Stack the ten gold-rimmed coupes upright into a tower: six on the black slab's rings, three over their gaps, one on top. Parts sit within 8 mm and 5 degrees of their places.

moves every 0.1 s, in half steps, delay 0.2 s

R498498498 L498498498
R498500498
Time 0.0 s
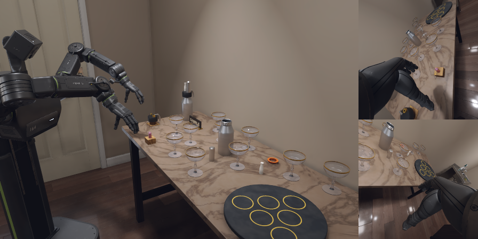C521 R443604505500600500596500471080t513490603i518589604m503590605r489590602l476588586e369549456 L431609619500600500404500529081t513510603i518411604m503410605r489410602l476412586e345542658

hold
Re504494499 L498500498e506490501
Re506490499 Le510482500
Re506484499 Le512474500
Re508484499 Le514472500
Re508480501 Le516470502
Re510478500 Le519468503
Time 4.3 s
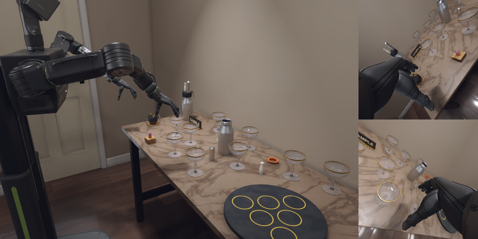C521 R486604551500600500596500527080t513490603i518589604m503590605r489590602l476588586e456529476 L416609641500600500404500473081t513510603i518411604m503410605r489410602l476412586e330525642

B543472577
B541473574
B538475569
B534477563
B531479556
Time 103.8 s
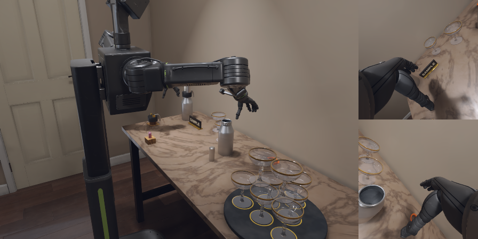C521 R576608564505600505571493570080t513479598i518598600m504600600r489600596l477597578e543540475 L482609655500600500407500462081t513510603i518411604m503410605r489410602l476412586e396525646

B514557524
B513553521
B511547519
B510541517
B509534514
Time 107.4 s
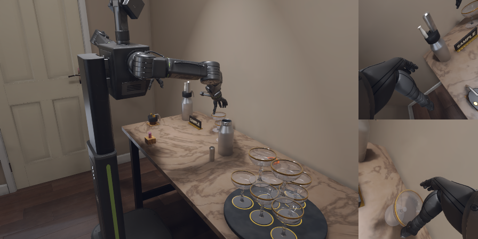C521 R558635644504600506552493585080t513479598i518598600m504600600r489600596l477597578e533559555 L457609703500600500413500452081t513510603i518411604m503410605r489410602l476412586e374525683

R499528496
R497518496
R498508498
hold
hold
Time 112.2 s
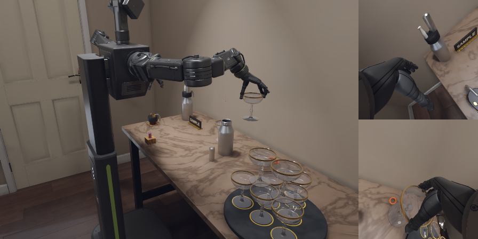C521 R581579530507600501600493499080t506488602i520590604m503587603r487582601l476597579e510541466 L457609702500600500413500452081t513510603i518411604m503410605r489410602l476412586e374525683

R521478361500536500500
R522480363500534500500
R522482363498536500500e469520484
R522484363498536500500e476518489
R521486361498536500500e485516492
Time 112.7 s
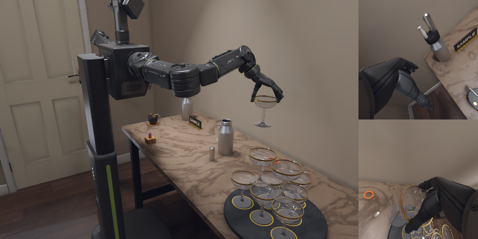C521 R587575501507600499596493473080t506488602i520590604m503587603r487582601l476597579e501546460 L457609702500600500413500452081t513510603i518411604m503410605r489410602l476412586e374525683

R519490362498536500500
R519496362498536498500
R520504363498536498500
R519512370498534498500
R514518391498528500500
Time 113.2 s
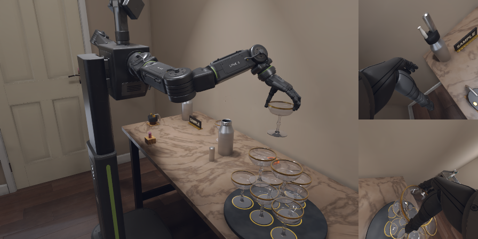C521 R592573471506600497586494449080t506488602i520590604m503587603r487582601l476597579e499548459 L457609702500600500413500452081t513510603i518411604m503410605r489410602l476412586e374525683

R509520416498522500500
R504516449498514498500
R502508473
R498502490
hold
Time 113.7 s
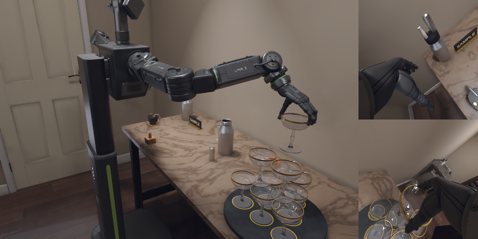C521 R595577452505600496575493435080t506488602i520590604m503587603r487582601l476597579e500547460 L457609702500600500413500452081t513510603i518411604m503410605r489410602l476412586e374525683

hold
hold
hold
R496496501
R496496503
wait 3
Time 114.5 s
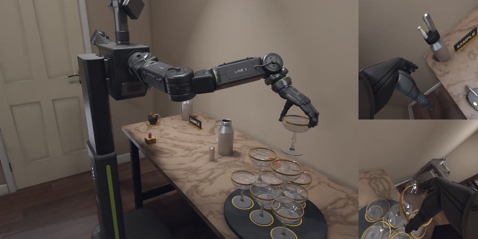C521 R595577451506600495575493434080t506488602i520590604m503587603r487582601l476597579e500547460 L457609702500600500413500452081t513510603i518411604m503410605r489410602l476412586e374525683

R503508506
R509522509
R510548511
R505570509
R497586505
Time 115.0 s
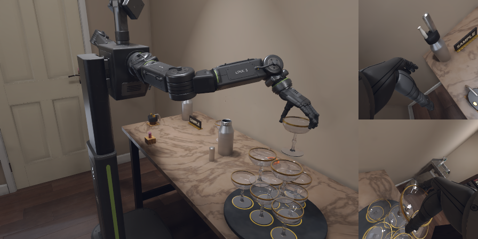C521 R596581452506600495575493434080t506488602i520590604m503587603r487582601l476597579e501546460 L457609702500600500413500452081t513510603i518411604m503410605r489410602l476412586e374525683

R490590498
R485580494
R485560494
R490536498
R494516499
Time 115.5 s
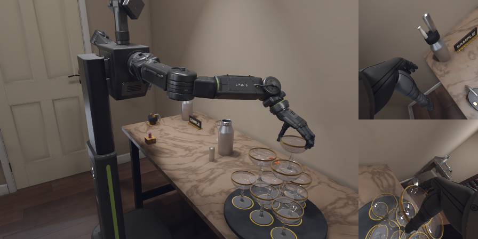C521 R595600452506600495575492434080t506488602i520590604m503587603r487582601l476597579e500548460 L457609702500600500413500452081t513510603i518411604m503410605r489410602l476412586e374525683

R496504501
hold
hold
hold
R496508499502500498500
R496520499503500495500
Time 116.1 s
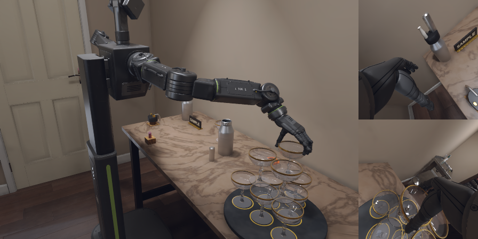C521 R595602452506600495575493434080t506488602i520590604m503587603r487582601l476597579e500548460 L457609702500600500413500452081t513510603i518411604m503410605r489410602l476412586e374525683

R496526499
R498524498
R498518498
R498512500
R498506500500500498500
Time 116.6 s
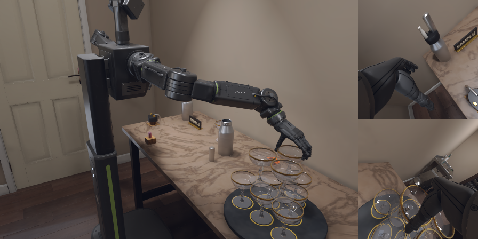C521 R595607452508600497575492434080t506488602i520590604m503587603r487582601l476597579e500548460 L457609702500600500413500452081t513510603i518411604m503410605r489410602l476412586e374525683

hold
R496498501
hold
hold
Rt499515503i500496501m500495500r500494501
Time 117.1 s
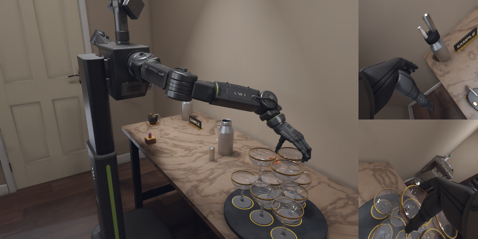C521 R595608452508600497575491434080t506488602i520590604m503587603r487582601l476597579e500548460 L457609702500600500413500452081t513510603i518411604m503410605r489410602l476412586e374525683

Rt500505501i500499500m500498500r500498500
R498496500t500499500i500501500m500501500r500501500
R498494500t500498499i500502499m500501500r500501500l500501499
R498480500t500498499i500503499m500502500r500502500l500502498
R496462503t500499499i500503498m500503500r500502500l500503497
R491438522500494500500t501495497i500508495m500507498r500507500l499503497
